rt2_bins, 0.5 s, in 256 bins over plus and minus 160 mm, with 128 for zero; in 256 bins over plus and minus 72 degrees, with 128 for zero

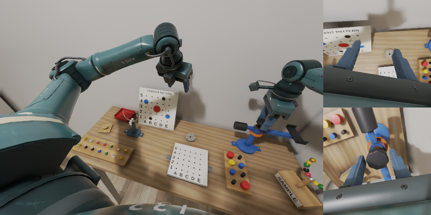R 603 -96 160, 0 0 -100, 98 19 0, 47. L 509 233 263, 49 1 -87, 0 -100 -1, 62. Base. Head 33 39. Camera 101 47 514, 65 42 -63, 55 -84 0

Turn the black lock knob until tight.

0 128 128 128 128 128 226 147 128 128 128 128 128 128 112 128 128 128 128 128
